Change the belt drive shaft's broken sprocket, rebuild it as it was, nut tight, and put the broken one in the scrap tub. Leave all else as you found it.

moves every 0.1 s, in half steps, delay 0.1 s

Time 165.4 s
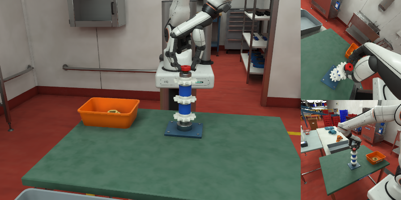C521 R530564510500600498402500520031t521540676i534592678m508592677r486560580l469559572e540470605

R497498503504610499500
R497498503501608497500
R497498503501608497500
R497498503501610497500
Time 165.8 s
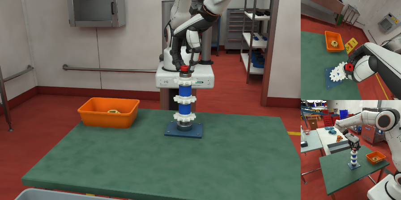C521 R530564509499600499439500579031t521540676i534592678m508592677r486560580l469559572e539480585

R497498503501604497500t505533489r499501499
R497498505499594498500t505531490i498485496m500487495
R497498505499590496500t502515496i499493498m500494498
R497498505499590496500t499500500i500501500m500500501r501499500
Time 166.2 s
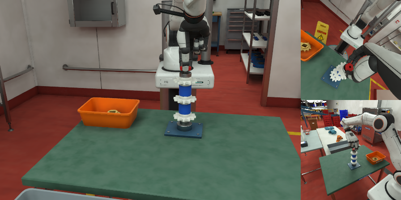C521 R530564509498600500522500598031t521540676i534592678m508592677r486561579l469559572e531485578

R497498505499580496500t500499500m500501500
R499498503499548496500t501499500i500502500m500502500
R501498502497516497500t501499500i500503500m500502499
Rt501498500i500504500m500503500
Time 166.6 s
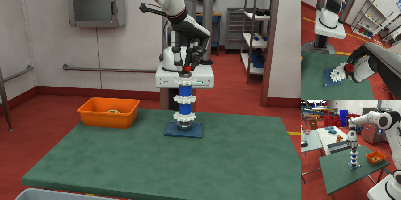C521 R530564510499600501569500572035t520537677i534593678m508594678r487560580l469559572e525483582

Rt500496500i500504500m500505500r499500504l500500504
Ri500503500m500503500r499498505l500498505
R499500503500494500500m501502500r499498510l501497509
R499498503500464500500l500499505
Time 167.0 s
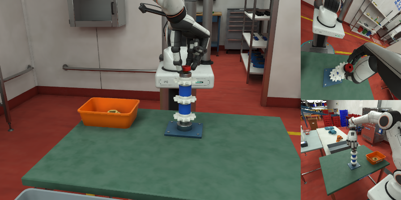C521 R530564510500600500570500572043t521534677i534598678m508599678r486559583l469558575e525482583

R499498503500432500500r500499506l500501504
R501498502500418500500r500500503l500500502
R503500501501412502500r500500503l501500502
R501500502501408504500
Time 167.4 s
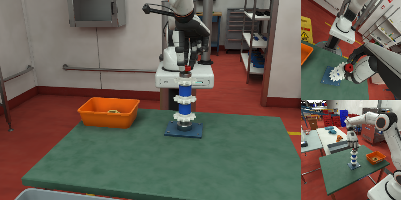C521 R530564510501600499542501591044t521533677i534599678m509599678r486557591l469557581e529484579

R501498502503400503500l501499502
R501498502503394501500
R501498502501392502500
R499496503499390503500
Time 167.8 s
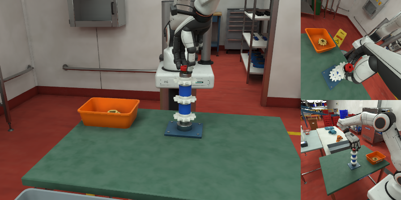C521 R530564510501600500461501592044t521533677i534599678m509599678r486557594l470556584e537482582

R499496503499388503500
R501496502499390503500
R501496502499392503500
R501494502499392503500
